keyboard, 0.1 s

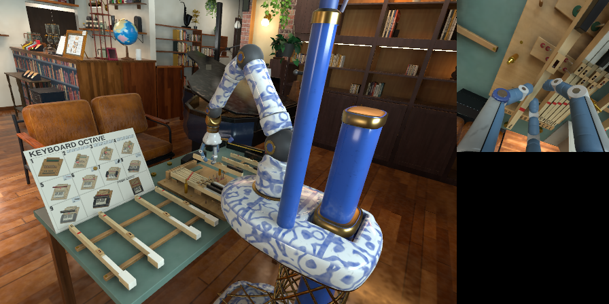R -44 532 1168, 1 100 1, -61 1 -79, 23, tips 0 -8 146, 21 14 146, -21 14 146. Base. Camera 650, 3 38 92, 100 -8 0

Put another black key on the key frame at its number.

> a11 f4 s11 x15
